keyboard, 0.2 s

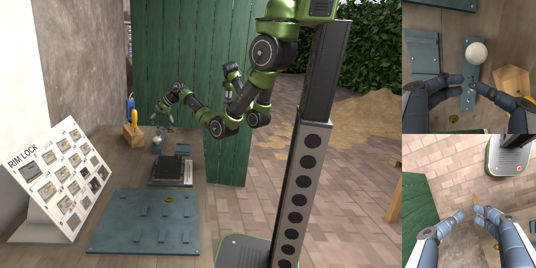R 198 435 1656, 0 100 0, -19 0 -98, 16, tips 0 -17 146, 12 16 147, -12 16 146. L -183 514 1332, -11 99 0, -99 -11 -3, 18, tips 0 18 130, 12 -16 130, -12 -17 131. Base. Camera 616, 2 37 93, 100 -6 0

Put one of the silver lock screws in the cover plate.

R> x1 L> a5 w17 q1
